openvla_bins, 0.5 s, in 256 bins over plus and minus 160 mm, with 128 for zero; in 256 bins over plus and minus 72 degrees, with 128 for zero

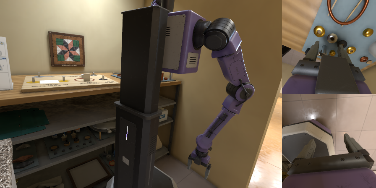R 340 467 885, -7 96 27, 73 23 -64, 94. L -57 -231 1273, -7 96 26, 47 -20 86, 64. Base. Camera 1082, 7 -96 -27

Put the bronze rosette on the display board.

128 128 128 128 128 128 255 202 117 185 128 116 125 173 128 128 128
